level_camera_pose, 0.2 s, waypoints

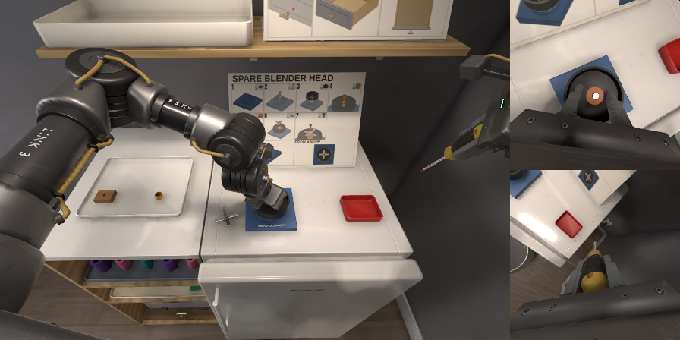R 377 276 327, 11 91 40, 48 -41 78, 33. L 42 523 394, 29 87 40, 81 0 -59, 44. Base. Head 12 46. Camera 587, 0 73 69, 100 0 0
R594569332511591540548459578033 L511631348529587540581500441044 B500500500 E500500

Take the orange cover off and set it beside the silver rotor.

R594569332511591541548459578000 L511631348529587540581500441004 E499500
